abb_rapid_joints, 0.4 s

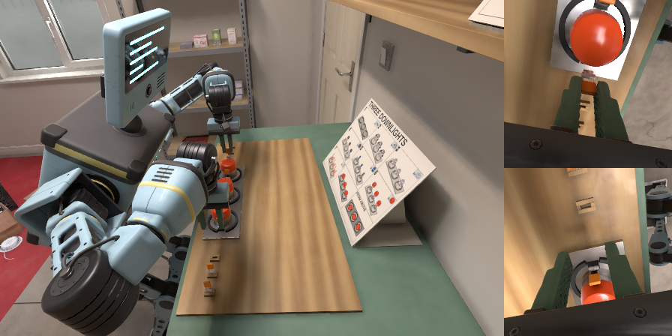R joints 146 54 -90 128 111 -96 -15, 394 -220 117, 0 0 -100, -100 0 0, 36. L joints 148 43 -92 125 -68 92 -8, 398 160 116, -1 0 -100, -100 0 1, 15. Torso joints 287. Base. Camera 552 -724 643, -6 82 -57, 100 2 -8
T_ROB_R: MoveAbsJ [145.9,54.5,-89.9,127.8,110.8,-96.2,-15.4], vmax, fine, tool0;
T_ROB_R: g_MoveTo 35.6;
T_ROB_L: MoveAbsJ [147.6,43.2,-92.2,124.5,-67.9,92.0,-8.4], vmax, fine, tool0;
T_ROB_L: g_MoveTo 14.6;
Set_torso [287.4];
Set_base [0.0,0.0,0.0];

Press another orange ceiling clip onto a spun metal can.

T_ROB_R: MoveAbsJ [144.2,68.6,-93.5,130.9,105.3,-96.7,-27.5], vmax, fine, tool0;
T_ROB_L: MoveAbsJ [147.5,43.2,-92.2,124.5,-68.0,92.0,-8.5], vmax, fine, tool0;
T_ROB_L: g_MoveTo 0.0;
Set_base [0.1,-0.1,0.0];
